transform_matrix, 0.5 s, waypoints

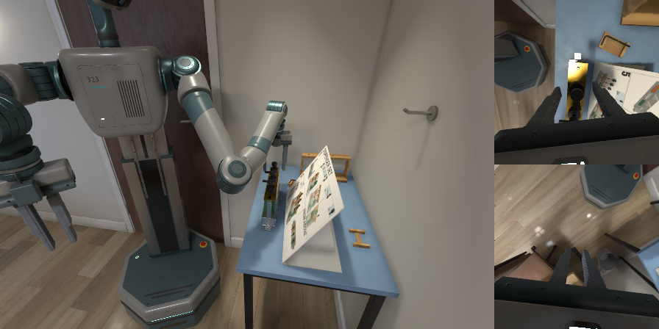R 582 -58 1066, 0 0 -100, -36 93 0, 26. L 175 564 924, 0 1 -100, 20 98 1, 72. Base. Camera 1012 246 1431, -85 20 -48, 23 97 -1
right matrix: -0.934 -0.357 -0.002 0.582 -0.357 0.934 0.004 -0.058 0.001 0.005 -1.000 1.066; gripper: 0.026
left matrix: -0.981 0.196 0.003 0.175 0.196 0.981 0.005 0.564 -0.002 0.006 -1.000 0.924; gripper: 0.072
base: 0.000 0.000 0.000

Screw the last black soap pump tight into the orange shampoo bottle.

right matrix: -0.934 -0.357 -0.002 0.582 -0.357 0.934 0.005 -0.058 0.000 0.006 -1.000 1.066
left matrix: -0.901 -0.434 0.008 0.175 -0.434 0.901 0.012 0.565 -0.012 0.007 -1.000 0.923; gripper: 0.074
